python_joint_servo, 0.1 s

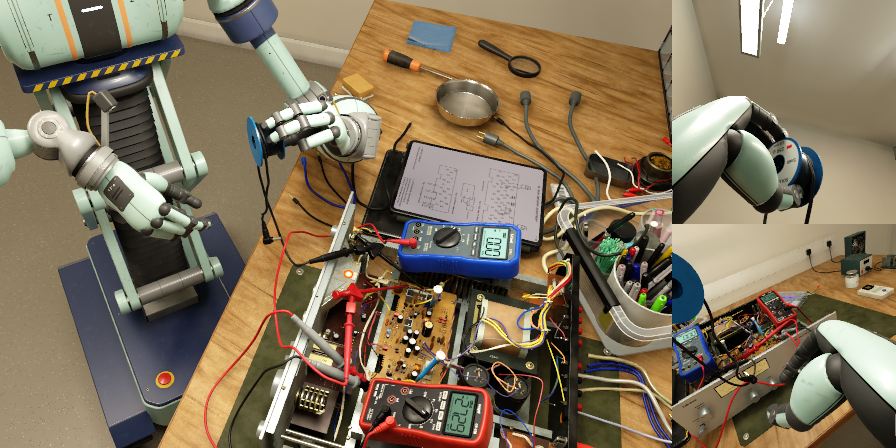R joints 92 42 -99 132 -148 51 -48, 470 27 219, 2 74 -67, 100 -3 0, 16, tips 15 25 124, 15 68 125, 6 44 74, -10 40 66. L joints 17 24 -3 111 134 -43 -38, 496 134 343, 6 -100 4, -49 -6 -87, 37, tips 15 -20 123, 24 -73 125, 5 -71 125, -10 -43 56. Torso joints 370. Camera 1066 -112 879, -55 35 -75, 49 87 5
right.servo_j([1.608, 0.737, -1.729, 2.306, -2.584, 0.887, -0.834])
right.gripper.move(0.016)
right.move_thumb(0.015, 0.025, 0.124)
right.move_index(0.015, 0.068, 0.125)
right.move_middle(0.006, 0.044, 0.074)
right.move_ring(-0.010, 0.040, 0.066)
left.servo_j([0.300, 0.427, -0.046, 1.936, 2.345, -0.758, -0.655])
left.gripper.move(0.037)
left.move_thumb(0.015, -0.020, 0.123)
left.move_index(0.024, -0.073, 0.125)
left.move_middle(0.005, -0.071, 0.125)
left.move_ring(-0.010, -0.043, 0.056)
torso.move(0.370)

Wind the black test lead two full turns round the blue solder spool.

left.servo_j([0.300, 0.428, -0.046, 1.938, 2.345, -0.757, -0.654])
left.gripper.move(0.022)
left.move_thumb(0.018, -0.045, 0.117)
left.move_index(0.022, -0.060, 0.123)
left.move_middle(0.006, -0.061, 0.122)
left.move_ring(-0.010, -0.042, 0.056)
